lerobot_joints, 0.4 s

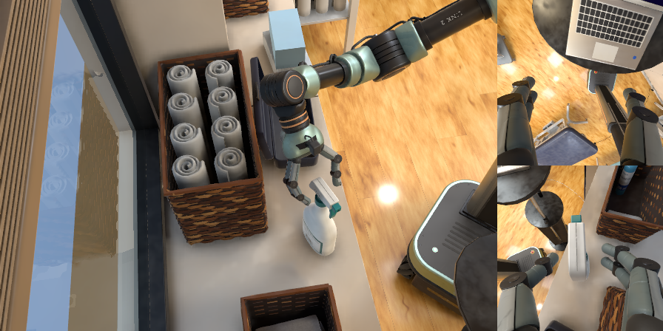R joints 43 37 69 70 -102 23, 615 -380 254, 26 59 -77, 91 -41 0, 64, tips 0 -41 145, 12 40 147, -12 40 147. L joints -2 147 113 -36 69 -77, 411 361 437, 0 0 -100, 0 -100 0, 126, tips 0 75 145, 12 -74 147, -12 -74 147. Torso joints 837. Camera 1088 -120 1207, -38 -37 -84, -61 79 -8
{"right_j1.pos": 42.6, "right_j2.pos": 37.1, "right_j3.pos": 68.5, "right_j4.pos": 69.6, "right_j5.pos": -102.4, "right_j6.pos": 23.5, "right_grip.pos": 51, "right_thumb_x.pos": 0.0, "right_thumb_y.pos": -41.3, "right_thumb_z.pos": 145.2, "right_index_x.pos": 11.5, "right_index_y.pos": 39.8, "right_index_z.pos": 146.6, "right_middle_x.pos": -11.5, "right_middle_y.pos": 39.6, "right_middle_z.pos": 146.6, "left_j1.pos": -1.9, "left_j2.pos": 146.5, "left_j3.pos": 113.1, "left_j4.pos": -36.2, "left_j5.pos": 69.0, "left_j6.pos": -76.6, "left_grip.pos": 100, "left_thumb_x.pos": 0.0, "left_thumb_y.pos": 75.1, "left_thumb_z.pos": 145.4, "left_index_x.pos": 11.5, "left_index_y.pos": -74.1, "left_index_z.pos": 146.5, "left_middle_x.pos": -11.5, "left_middle_y.pos": -74.1, "left_middle_z.pos": 146.5, "t1.pos": 837.2}

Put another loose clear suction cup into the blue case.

{"right_j1.pos": 43.2, "right_j2.pos": 37.9, "right_j3.pos": 68.6, "right_j4.pos": 70.4, "right_j5.pos": -103.2, "right_j6.pos": 23.8, "right_grip.pos": 51, "right_thumb_x.pos": 0.0, "right_thumb_y.pos": -41.6, "right_thumb_z.pos": 145.2, "right_index_x.pos": 11.5, "right_index_y.pos": 39.4, "right_index_z.pos": 146.5, "right_middle_x.pos": -11.5, "right_middle_y.pos": 40.0, "right_middle_z.pos": 146.6, "left_j1.pos": -1.8, "left_j2.pos": 146.5, "left_j3.pos": 113.1, "left_j4.pos": -36.2, "left_j5.pos": 69.0, "left_j6.pos": -76.6, "left_grip.pos": 100, "left_thumb_x.pos": 0.0, "left_thumb_y.pos": 75.1, "left_thumb_z.pos": 145.4, "left_index_x.pos": 11.5, "left_index_y.pos": -74.1, "left_index_z.pos": 146.5, "left_middle_x.pos": -11.5, "left_middle_y.pos": -74.1, "left_middle_z.pos": 146.5, "t1.pos": 837.3}
